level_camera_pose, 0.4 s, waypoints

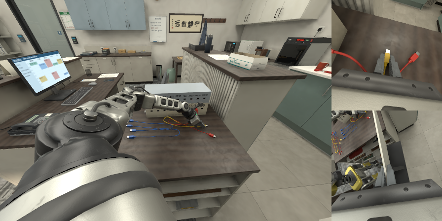R 522 172 -117, -30 81 50, 94 35 0, 4. L 239 487 529, 71 70 5, 6 0 -100, 14. Base. Head 55 35. Camera 502, 0 57 82, 100 0 0
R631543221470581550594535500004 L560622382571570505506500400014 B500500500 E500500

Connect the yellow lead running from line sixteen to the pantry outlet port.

R630543221470581550594535500000 L561605383567571523533501405000
